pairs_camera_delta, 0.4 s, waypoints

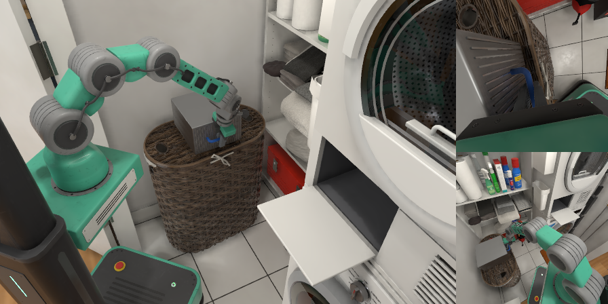R -30 -41 1458, -11 54 83, 45 77 -44, 12. Camera 1618, -2 -75 -66

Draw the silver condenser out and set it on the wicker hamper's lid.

position x=+0 y=-2 z=-3 rotation rx=+2.3 ry=-0.7 rz=+0.7 grip=-12
